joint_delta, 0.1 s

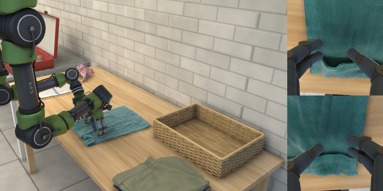R joints -15 -6 107 38 -87 106, 419 -59 38, 5 0 -100, 2 -100 0, 40, tips 0 -29 146, 12 28 147, -12 28 146. L joints -9 -8 109 39 -90 102, 417 101 39, 5 0 -100, 2 -100 0, 40, tips 0 29 145, 12 -29 147, -12 -28 147. Torso joints 670. Base. Camera -159 -1152 777, 57 72 -41, 79 -61 2

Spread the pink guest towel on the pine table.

R502517465506493504501t500500500i500501500m500501500 L502516467504494504499t500500500i500500500m500500500 B500500500
